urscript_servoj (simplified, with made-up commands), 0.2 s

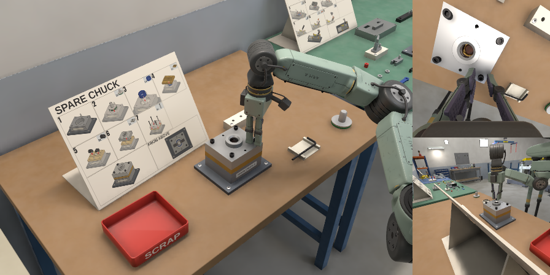R joints 50 107 -69 94 -70 109 -154, 708 4 121, -1 0 -100, 42 -91 0, 24. Torso joints 565. Base. Camera 81 730 880, 59 -51 -63, -66 -75 -1
servoj([0.8648, 1.8700, -1.2072, 1.6452, -1.2250, 1.8998, -2.6810])
rq_move(204)
set_torso([0.565])
set_base([0.000, 0.000, 0.0000])

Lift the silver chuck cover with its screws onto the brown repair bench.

servoj([0.8583, 1.8775, -1.2075, 1.6339, -1.2209, 1.9021, -2.6653])
set_base([0.000, 0.000, -0.0001])
